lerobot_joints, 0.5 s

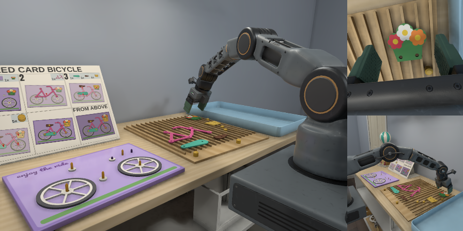R joints 23 62 52 13 43 -28, 705 -244 68, 43 -2 -90, -5 -100 0, 83. Torso joints 465. Base. Camera -81 584 291, 73 -65 -23, -66 -75 2
{"j1.pos": 23.1, "j2.pos": 62.0, "j3.pos": 52.4, "j4.pos": 13.1, "j5.pos": 42.5, "j6.pos": -28.3, "grip.pos": 88, "t1.pos": 465.3, "forward.pos": 0.0, "left.pos": 0.0, "turn_left.pos": 0.0}

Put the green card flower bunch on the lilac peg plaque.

{"j1.pos": 22.3, "j2.pos": 72.2, "j3.pos": 38.4, "j4.pos": 11.7, "j5.pos": 46.2, "j6.pos": -26.0, "grip.pos": 88, "t1.pos": 465.3, "forward.pos": 0.0, "left.pos": 0.0, "turn_left.pos": 0.0}
